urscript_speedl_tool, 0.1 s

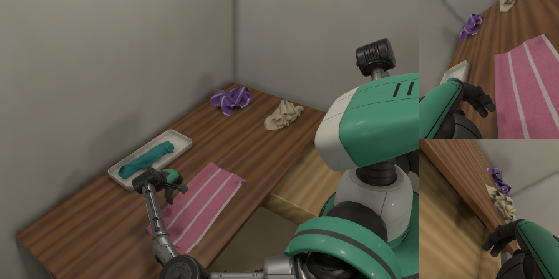R 551 879 970, 4 91 42, -73 -26 63, 45, tips 15 17 124, 24 77 125, 6 76 125, -10 40 66, -21 39 59. L -153 842 765, 2 99 10, -30 10 -95, 45, tips 15 -17 124, 24 -77 125, 6 -76 126, -10 -40 66, -21 -39 60. Base. Camera 1708, -2 62 78, 100 4 0

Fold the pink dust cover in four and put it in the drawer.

speedl(in_tool([0.065, 0.203, 0.006, 0.02, 0.11, -0.14]), a=5) # right
rq_move(136) # right
set_thumb([0.000, 0.000, 0.000]) # right
set_index([0.000, 0.000, 0.000]) # right
set_middle([0.000, 0.000, 0.000]) # right
set_ring([0.000, 0.000, 0.000]) # right
set_little([0.000, 0.000, 0.000]) # right
speedl(in_tool([-0.006, -0.067, 0.028, 0.06, 0.03, 0.23]), a=5) # left
rq_move(136) # left
set_thumb([0.000, 0.000, 0.000]) # left
set_index([0.000, 0.000, 0.000]) # left
set_middle([0.000, 0.000, 0.000]) # left
set_ring([0.000, 0.000, 0.000]) # left
set_little([0.000, 0.000, 0.000]) # left
set_base([0.000, 0.000, 0.00])
